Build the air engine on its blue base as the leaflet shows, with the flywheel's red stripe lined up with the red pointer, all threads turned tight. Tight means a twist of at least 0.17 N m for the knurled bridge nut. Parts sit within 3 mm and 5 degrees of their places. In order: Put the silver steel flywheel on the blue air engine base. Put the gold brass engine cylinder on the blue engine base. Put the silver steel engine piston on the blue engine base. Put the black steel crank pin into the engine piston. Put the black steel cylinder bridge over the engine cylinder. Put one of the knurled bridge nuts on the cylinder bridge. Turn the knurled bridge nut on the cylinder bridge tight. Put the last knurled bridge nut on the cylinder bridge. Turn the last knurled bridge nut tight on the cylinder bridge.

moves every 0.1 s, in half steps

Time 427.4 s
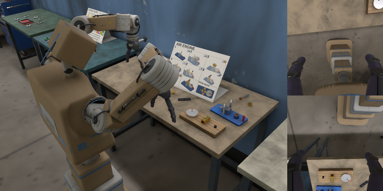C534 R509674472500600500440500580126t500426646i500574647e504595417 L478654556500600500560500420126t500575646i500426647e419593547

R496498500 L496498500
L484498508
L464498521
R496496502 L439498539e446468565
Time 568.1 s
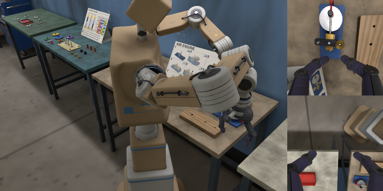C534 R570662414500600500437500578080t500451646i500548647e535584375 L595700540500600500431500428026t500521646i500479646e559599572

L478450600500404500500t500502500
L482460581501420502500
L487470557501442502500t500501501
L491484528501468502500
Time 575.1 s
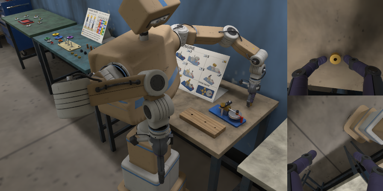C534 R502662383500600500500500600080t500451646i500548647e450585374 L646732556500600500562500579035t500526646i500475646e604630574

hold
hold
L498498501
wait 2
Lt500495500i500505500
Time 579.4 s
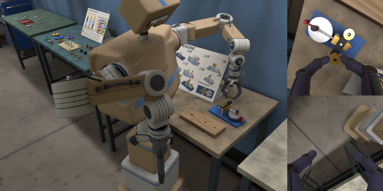C534 R501662383500600500500500600080t500451646i500548647e450584375 L609707540500600500408500538020t500519646i500482646e600617588

hold
L498500501
L498504501
L498506501
L498506501
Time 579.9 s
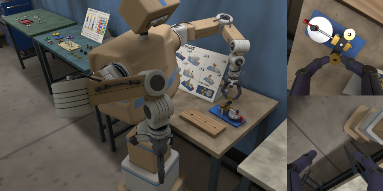C534 R501662383500600500500500600080t500451646i500548647e450584375 L609708540500600500407500538020t500519646i500482646e600617588

L497508499
L496508500
L496506502
L498506501
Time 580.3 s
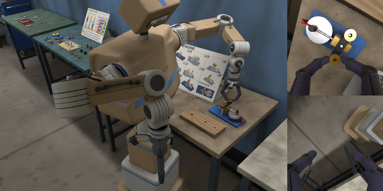C534 R501662383500600500500500600080t500451646i500548647e450584375 L609710540500600500408500538020t500518646i500482646e600618587

L498504501
hold
L497496499
hold
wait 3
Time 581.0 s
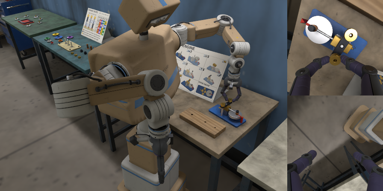C534 R502662383500600500500500600080t500451646i500548647e450584375 L609710540500600500408500538020t500518646i500482646e601618587

hold
L498498501500548500500t500492498i500512496
L498498501500596500500i500513496
L498498501500612500500
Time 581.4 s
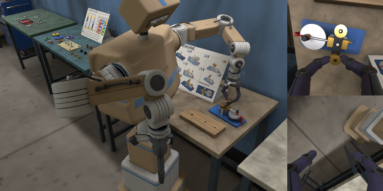C534 R501662383500600500500500600080t500451646i500548647e450584375 L609710540499600500434500575020t500519646i500482646e601618587

L498498501500612500500
L498498501500612500500t500491497e505492491
L498498501499612498500
L498498501499614498500
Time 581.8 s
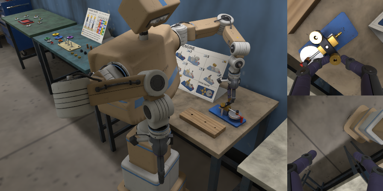C534 R501662383500600500500500600080t500451646i500548647e450584374 L609710540500600500513500599020t500519646i500483646e601617586

L498498501500612500500
L498498501500612500500
L498498501500614500500e502492495
L498498501498614501500
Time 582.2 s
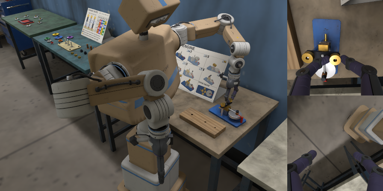C534 R501662383500600500500500600080t500451646i500548647e450584375 L609710540499600500583501556020t500518646i500482646e601617586

L498498501500612500500
L498498501499614498500
L498498501499614498500e502494495
L498498501497616499500
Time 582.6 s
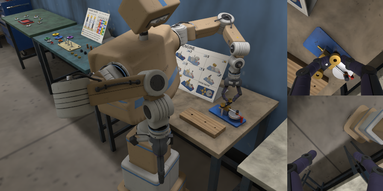C534 R501662383500600500500500600080t500451646i500548647e450584375 L609710540499600500597500474020t500518646i500482646e601616586

L498498501498616501500
L499498503500612500500e503492492
L498498501499612498500
L498498501499614498500
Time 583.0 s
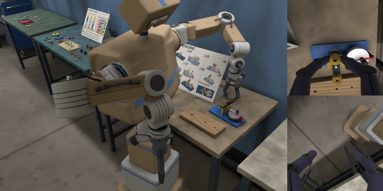C534 R501662383500600500500500600080t500451646i500548647e450584375 L609711540499600500545500411020t500518646i500482646e601614585

L498498501499614498500
L498498501499616498500
L498498501500612500500e503494492
L498498501500614500500
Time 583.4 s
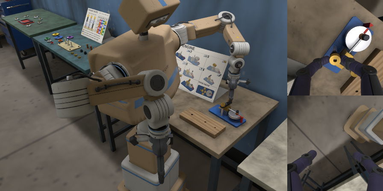C534 R501662383500600500500500600080t500451646i500548647e450584375 L609711540500600500462500408020t500518646i500482646e601614585

L498498501498612501500
L498498501498614501500e502492495
L498498501498608501500
L498498501499568498500
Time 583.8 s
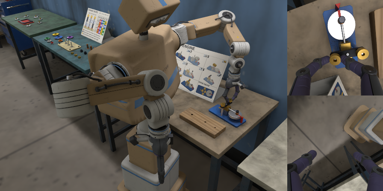C534 R501662383500600500500500600080t500451646i500548647e450584375 L609711540499600500408499462020t500518646i500482646e602612585

hold
L498498501500504500500
hold
hold
Lt500494498i500510497
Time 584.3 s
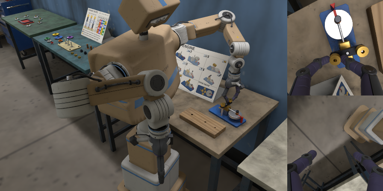C534 R501662383500600500500500600080t500451646i500548647e450584375 L609711540499600500406499466020t500518646i500482646e602612585

L499498503500492500500t500498499i500503499
L499498503502450499500t500501500i500499500
L499498503502406499500t500503500i500497500
L498498501500386500500t500503500i500496500e500504496
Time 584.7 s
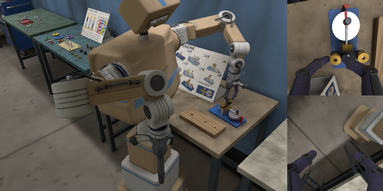C534 R501662383500600500500500600080t500451646i500548647e450584375 L609711540500600501424500435024t500521646i500481646e602613585

L498498501499380498500i500497500
L498498501499380498500
L498498501500384500500
L498498501500382500500e500500496
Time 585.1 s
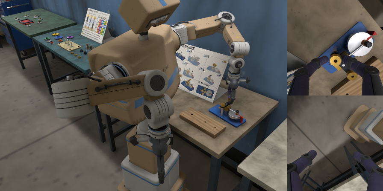C534 R501662383500600500500500600080t500451646i500548647e450584375 L609711540500600500503500400028t500523646i500478646e601615586

L498498501500382500500
L498496501500380500500
L496496502500380500500
L498498501500382500500
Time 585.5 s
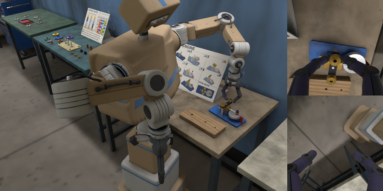C534 R501662383500600500500500600080t500451646i500548647e450584375 L609711540500600500580500439029t500523646i500478646e601615586

L498498501501382502500e503500497
L498498501500382500500
L498498501500382500500
L496498502500382500500
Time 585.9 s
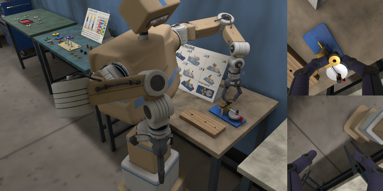C534 R501662383500600500500500600080t500451646i500548647e450584374 L609711540500600500597500523029t500523646i500478646e601616586

L498496501500380500500
L498496501500380500500e505498496
L498498501500382500500
L498498501500382500500
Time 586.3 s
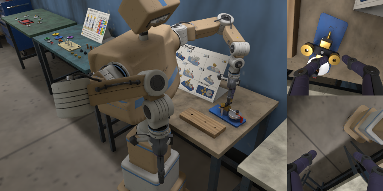C534 R501662383500600500500500600080t500451646i500548647e450584375 L609711540500600500544500590029t500523646i500478646e601617586

L498498501500380500500
L496498502500382500500
L498496501500380500500e503498497
L498496501500382500500
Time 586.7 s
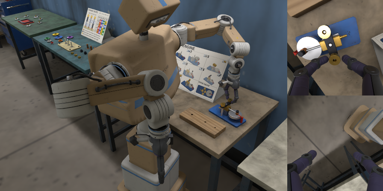C534 R501662383500600500500500600080t500451646i500548647e450584375 L609711540500600500457500590029t500523646i500478646e601618586

L498498501500382500500
L498498501500382500500
L498498501500388500500
L498498501500430500500
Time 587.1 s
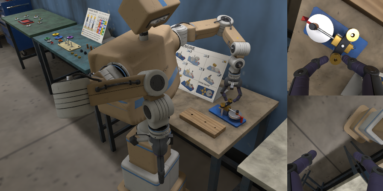C534 R501662383500600500500500600080t500451646i500548647e450584375 L609711540500600501403499525029t500523646i500478646e601619587

hold
L497496499499496498500
hold
hold
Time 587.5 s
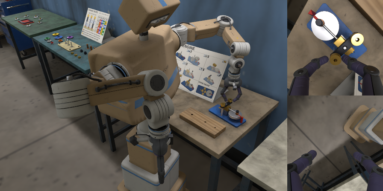C534 R501662383500600500500500600080t500451646i500548647e450584375 L609711540500600500401500515029t500523646i500478646e601619587

Lt500494500i500505500
L496496502498500501500
Lt500494500i500505500
L498496501500508500500t500498499i500501499
